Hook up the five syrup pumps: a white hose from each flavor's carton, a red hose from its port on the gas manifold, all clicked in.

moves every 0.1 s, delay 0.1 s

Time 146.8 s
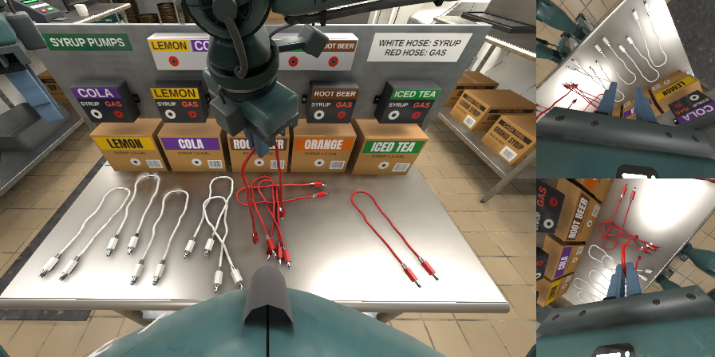C546 R497555321506595530569518430006e568494299 L418545328500600500436500577030e380503264 E500546

hold
hold
hold
hold
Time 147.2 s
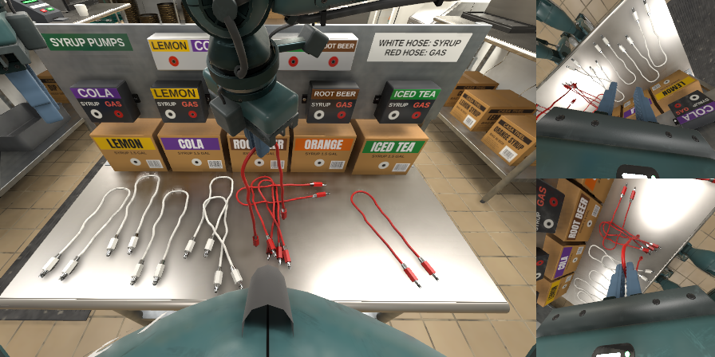C546 R497555321506595530569518430006e568494299 L418545328500600500436500577030e380503264 E500546

hold
hold
hold
hold
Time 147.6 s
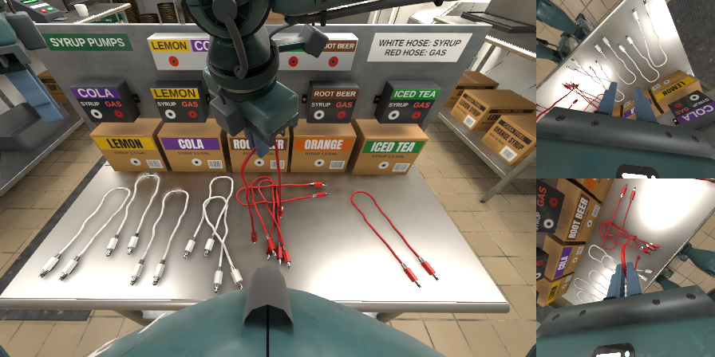C546 R497555321506595530569518430006e568494299 L418545328500600500436500577030e380503264 E500546

hold
hold
hold
hold
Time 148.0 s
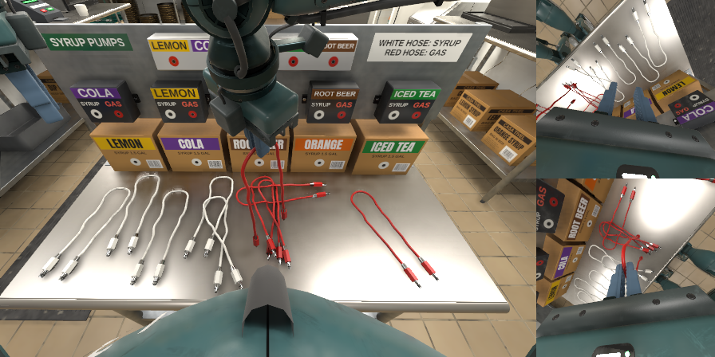C546 R497555321506595530569518430006e568494299 L418545328500600500436500577030e380503264 E500546

hold
hold
hold
hold
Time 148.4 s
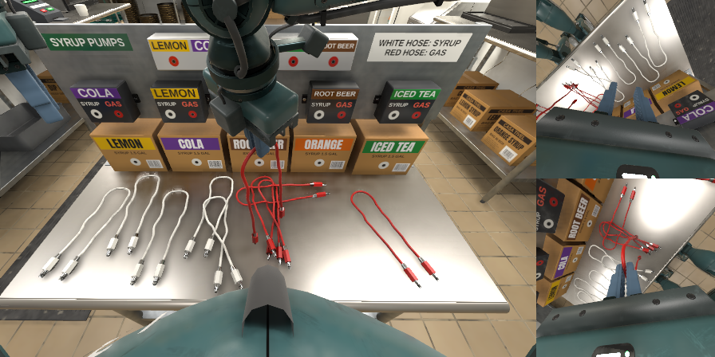C546 R497555321506595530569518430006e568494299 L418545328500600500436500577030e380503264 E500546

hold
hold
hold
hold
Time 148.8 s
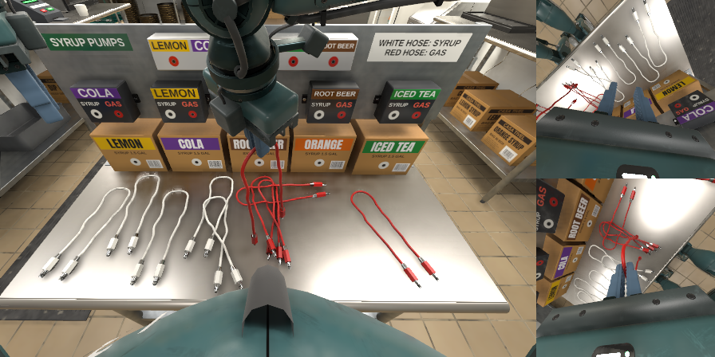C546 R497555321506595530569518430006e568494299 L418545328500600500436500577030e380503264 E500546

hold
hold
hold
hold
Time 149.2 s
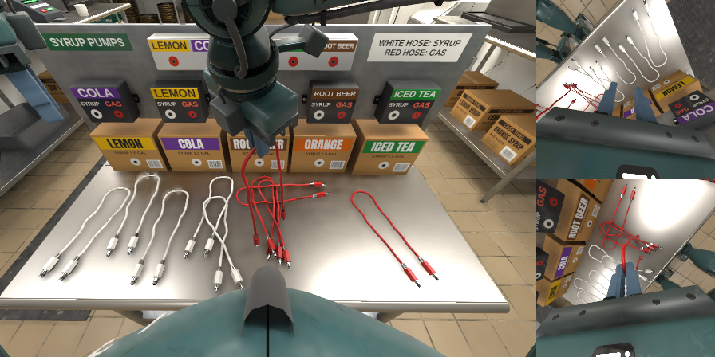C546 R497555321506595530569518430006e568494299 L418545328500600500436500577030e380503264 E500546

hold
hold
hold
hold
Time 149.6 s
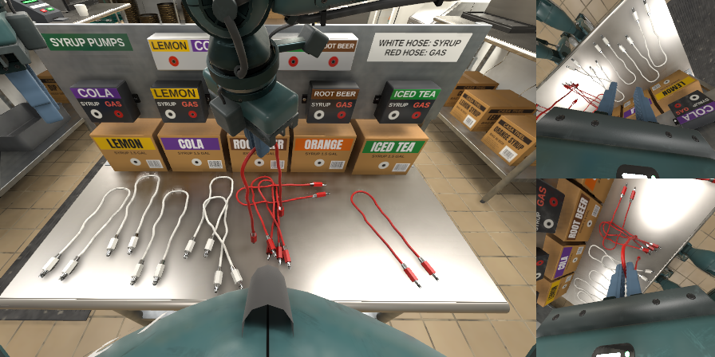C546 R497555321506595530569518430006e568494299 L418545328500600500436500577030e380503264 E500546

hold
hold
hold
hold
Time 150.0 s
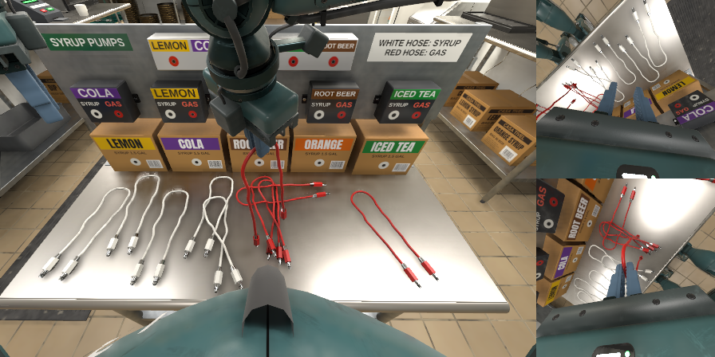C546 R497555321506595530569518430006e568494299 L418545328500600500436500577030e380503264 E500546

hold
hold
hold
hold
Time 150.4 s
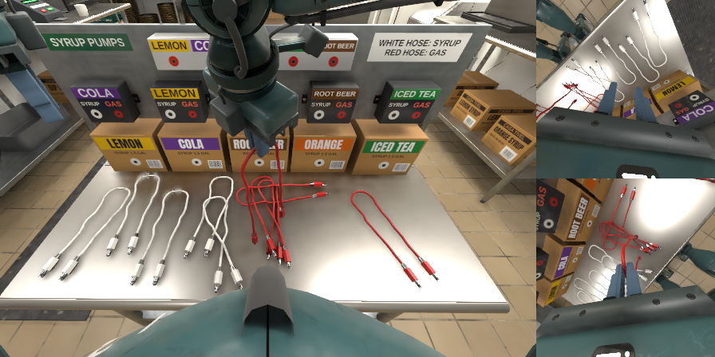C546 R497555321506595530569518430006e568494299 L418545328500600500436500577030e380503264 E500546

hold
hold
hold
hold
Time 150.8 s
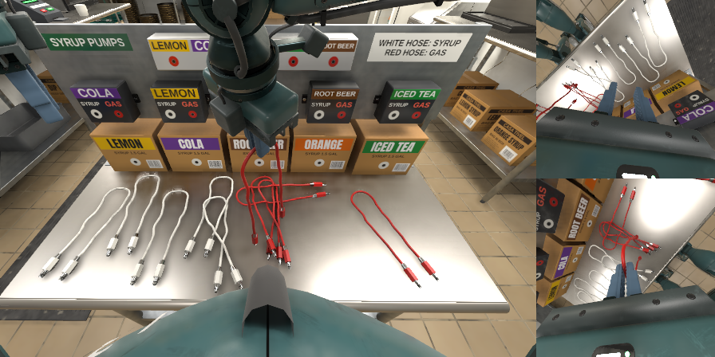C546 R497555321506595530569518430006e568494299 L418545328500600500436500577030e380503264 E500546

hold
hold
hold
hold
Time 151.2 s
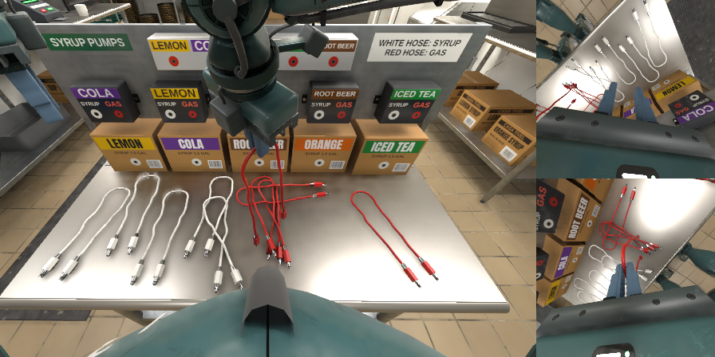C546 R497555321506595530569518430006e568494299 L418545328500600500436500577030e380503264 E500546

hold
hold
hold
hold
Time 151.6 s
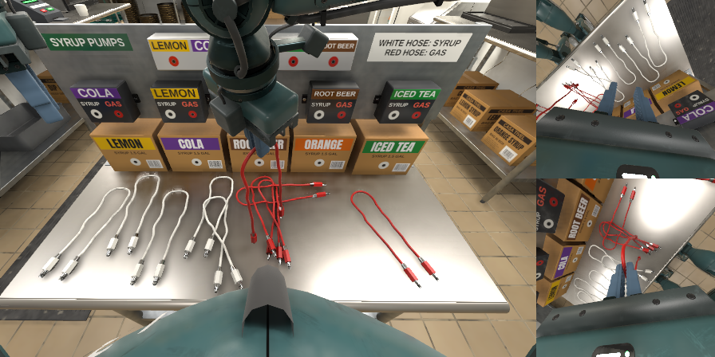C546 R497555321506595530569518430006e568494299 L418545328500600500436500577030e380503264 E500546

hold
hold
hold
hold
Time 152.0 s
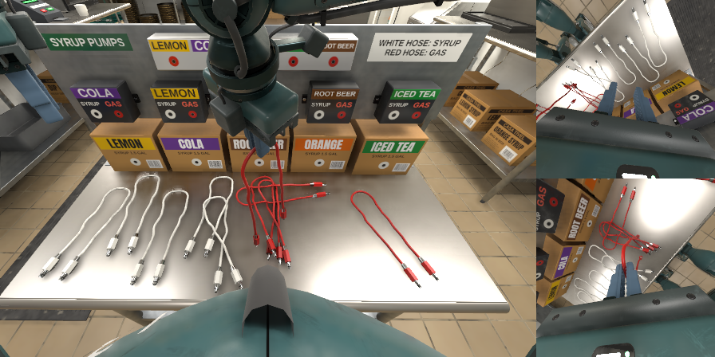C546 R497555321506595530569518430006e568494299 L418545328500600500436500577030e380503264 E500546

hold
hold
hold
hold
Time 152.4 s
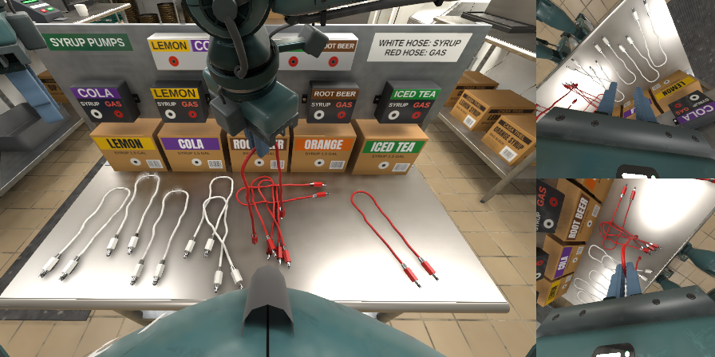C546 R497555321506595530569518430006e568494299 L418545328500600500436500577030e380503264 E500546

R502499500
R505497500
R510495499
R515494499499501499500
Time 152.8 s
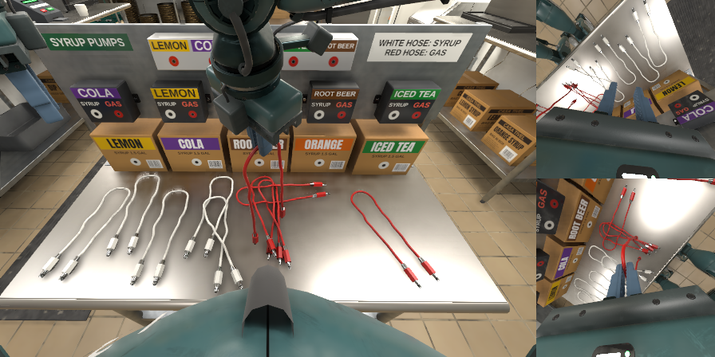C546 R499554321506595530569518430006e571494299 L418545328500600500436500577030e380503264 E500546

R522494499498503499500e518496493
R528494499498504500500
R537494499497506500500
R544494499496508499500
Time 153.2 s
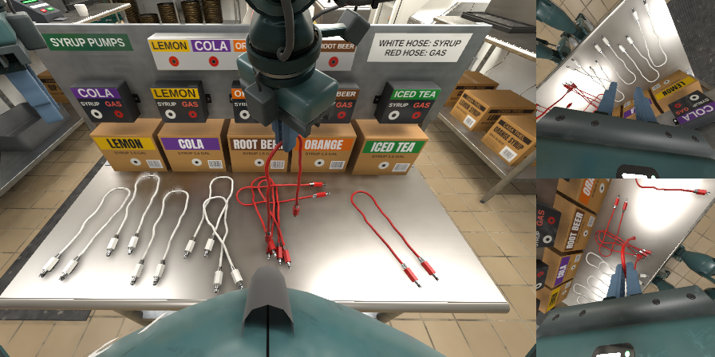C546 R512551321508596527565515426006e581494295 L418545328500600500436500577030e380503264 E500546

R551495498495509499500
R557495497494511499500e545508479
R563497497493513500500e547512475
R565500496492514500500e546516473
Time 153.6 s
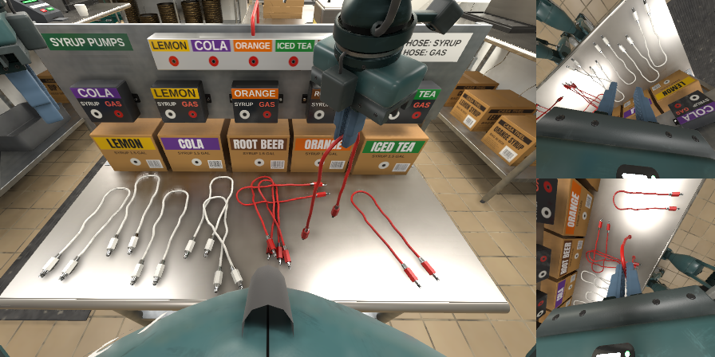C546 R536549320512598517552508415006e601498287 L418545328500600500436500577030e380503264 E500546

R567502496492516500500
R567503496492517501500
R565503496492516502500
R562503496492515502500
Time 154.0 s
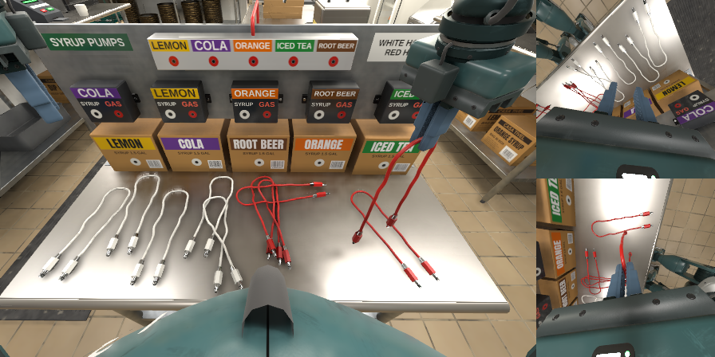C546 R562551318512599504533499406006e615506277 L418545328500600500436500577030e380503264 E500546

R556503497493514501500e522518474
R550503498494513501500
R541501499495511501500
R534502499496509501500
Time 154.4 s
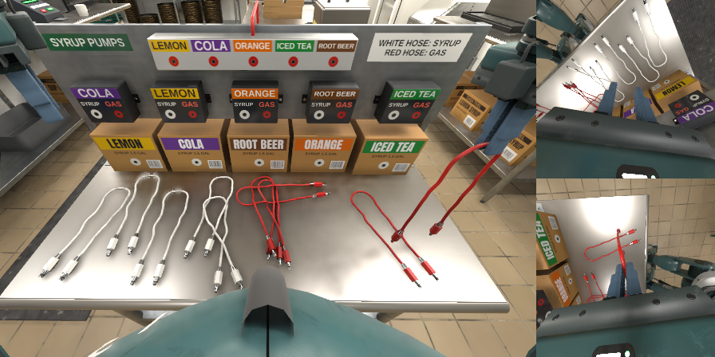C546 R587552317507599490511490401006e627517264 L418545328500600500436500577030e380503264 E500546

R526501499497507501500
R520501499498505501500
R513500500499503501500
R507500500
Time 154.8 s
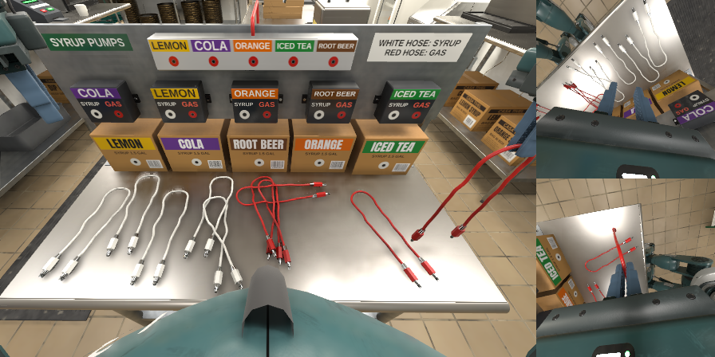C546 R596553316505599487504486401006e629519261 L418545328500600500436500577030e380503264 E500546

hold
hold
hold
hold
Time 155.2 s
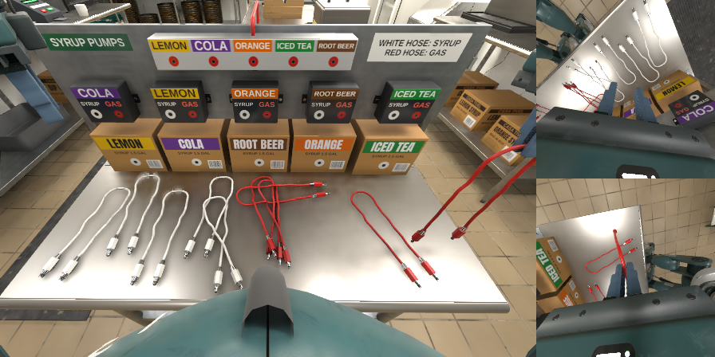C546 R597553316504599486504486401006e629520261 L418545328500600500436500577030e380503264 E500546

hold
hold
hold
hold
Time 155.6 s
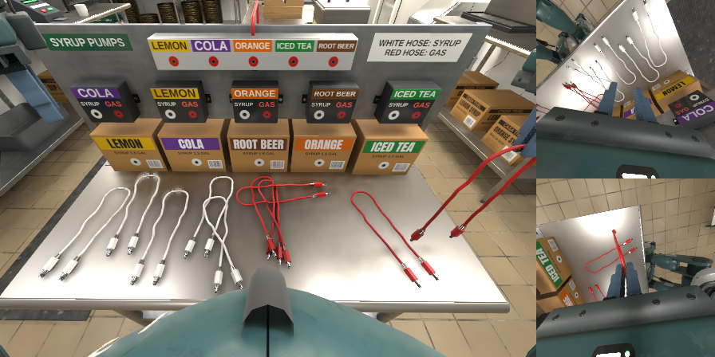C546 R597553316504599487504486401006e629520261 L418545328500600500436500577030e380503264 E500546

B498499500
B491494500
B480485500
B471478500
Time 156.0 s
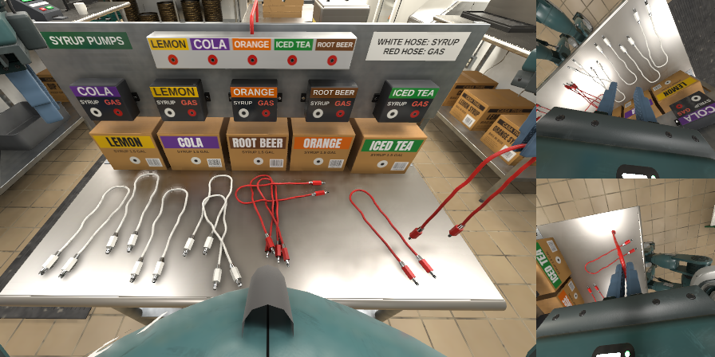C546 R597553316505599486504486401006e630520260 L418545328500600500436501577030e381503263 E500546

B468477500
B473481500
B484489500
hold
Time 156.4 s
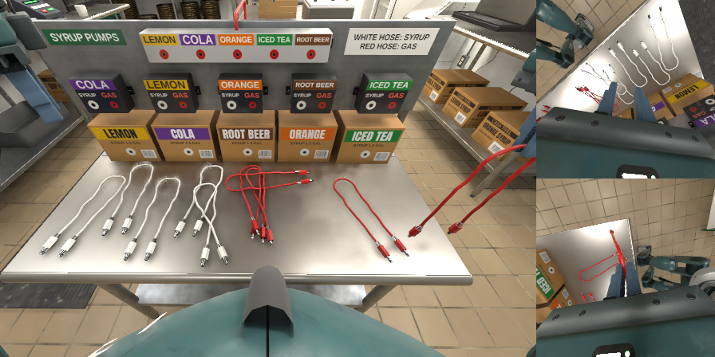C546 R597553316504599487504487401006e629520261 L418544328500600500436500577030e380503264 E500546

hold
hold
hold
hold
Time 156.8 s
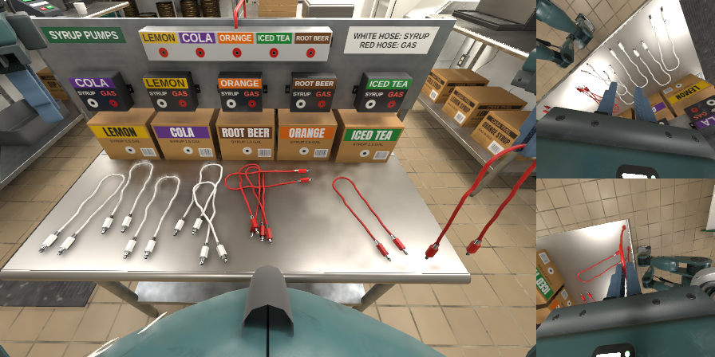C546 R597553316504599486504486401006e629520261 L418545328500600500436500577030e381503264 E500546

hold
hold
hold
hold
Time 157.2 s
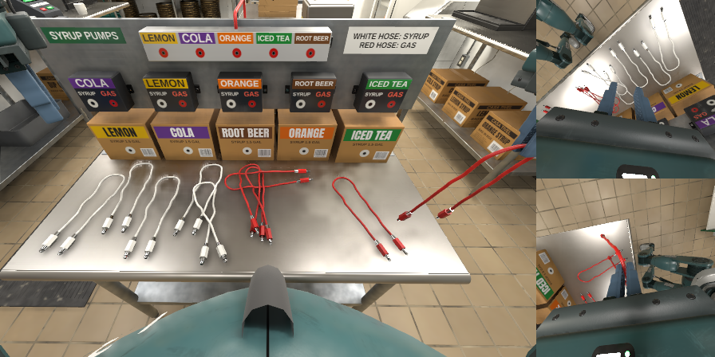C546 R597553316504599487504486401006e629520261 L418545328500600500436500577030e380503264 E500546

hold
hold
hold
hold
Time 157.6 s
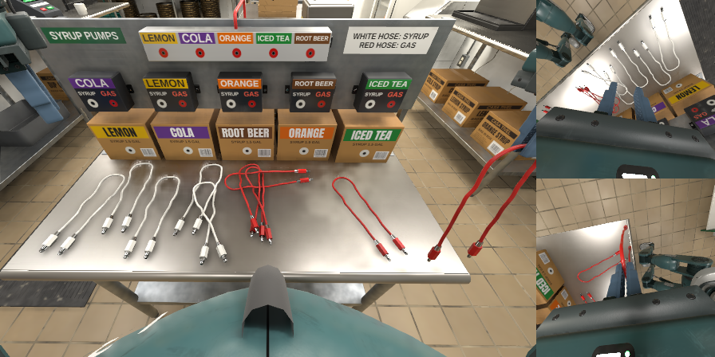C546 R597553316504599487504486401006e629520261 L418545328500600500436500577030e380503264 E500546

hold
hold
hold
hold
